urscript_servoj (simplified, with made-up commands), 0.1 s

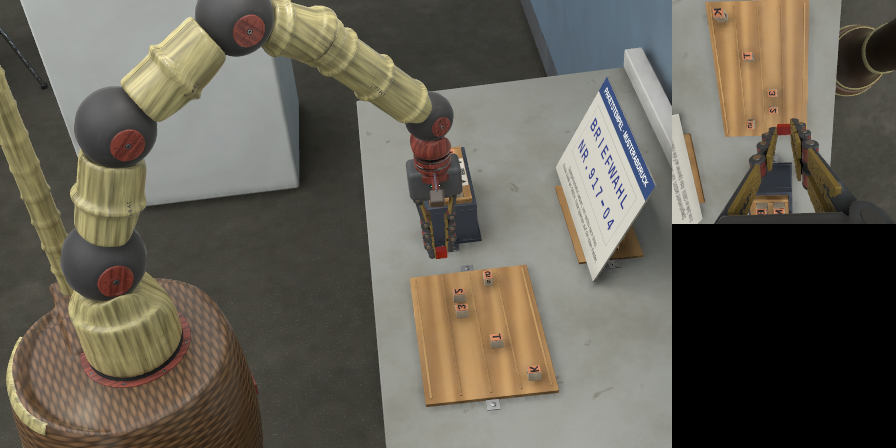R joints -3 20 33 88 -1 39 -65, 609 27 138, 0 -1 -100, -93 37 0, 21. Torso joints 278. Camera 6 -1232 1385, 24 73 -64, 90 -41 -13
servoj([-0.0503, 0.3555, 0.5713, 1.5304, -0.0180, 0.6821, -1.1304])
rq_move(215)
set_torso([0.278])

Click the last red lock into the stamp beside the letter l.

servoj([-0.1345, 0.4254, 0.5229, 1.4305, -0.0044, 0.7568, -1.0573])
rq_move(230)
